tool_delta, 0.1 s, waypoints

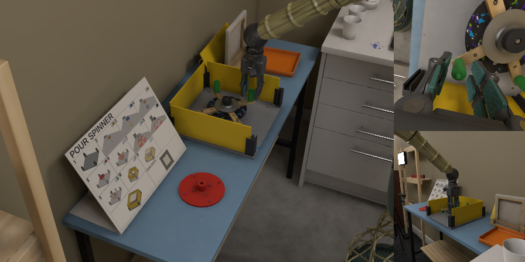R 195 1079 1515, 0 100 1, -91 -1 42, 38. Base. Camera 1173, 0 64 77, 100 1 0

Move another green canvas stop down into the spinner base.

R500500499500501499462 B500500500
